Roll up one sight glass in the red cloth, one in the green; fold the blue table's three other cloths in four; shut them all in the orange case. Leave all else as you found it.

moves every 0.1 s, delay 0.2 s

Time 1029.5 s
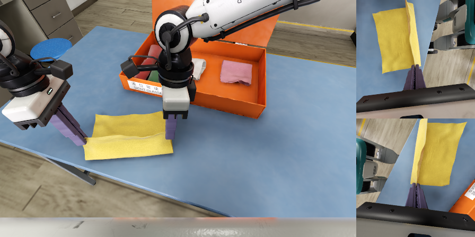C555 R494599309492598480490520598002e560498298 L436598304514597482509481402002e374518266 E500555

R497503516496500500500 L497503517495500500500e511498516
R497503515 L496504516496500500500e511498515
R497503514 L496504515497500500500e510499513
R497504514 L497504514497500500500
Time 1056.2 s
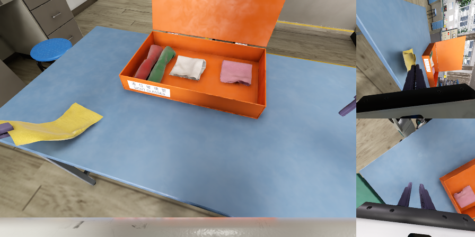C555 R589568299500600500445500584026e635517243 L398585306550549572527413540003e375534185 E500555

L510475515491500506500e491478523
L511476516491500506500
L510476516491499506500
L511478517492499506500
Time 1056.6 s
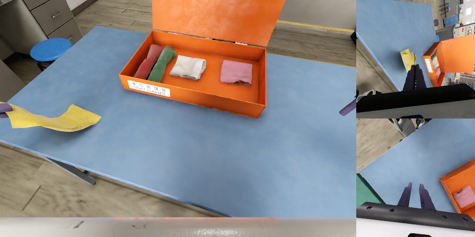C555 R589568299500600500445500584026e635517243 L403573313543565562537424553003e370519197 E500555

L512478518492500505500
L512478518492500505500
L512478518492500505500
L512477518493500505500
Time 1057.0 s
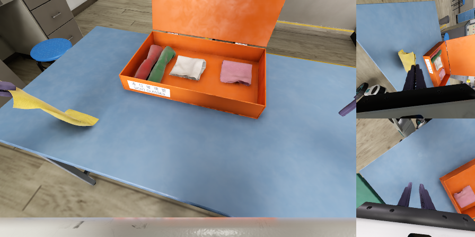C555 R589568299500600500445500584026e635517243 L407565320538575554543434562003e366517207 E500555

L512476518495499504500
L511476518497499502500
L511477517498500501500
L508486510
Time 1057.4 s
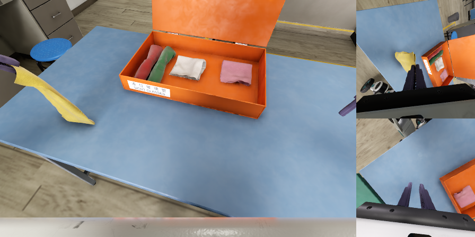C555 R589568299500600500445500584026e635517243 L413555327532582547546443568003e362528230 E500555

hold
hold
hold
L500500500
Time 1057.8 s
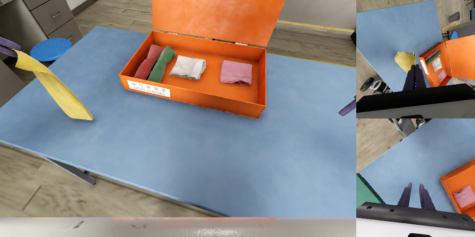C555 R589568299500600500445500584026e635517243 L415550331532583546547444568003e364536245 E500555

hold
hold
hold
L506489508
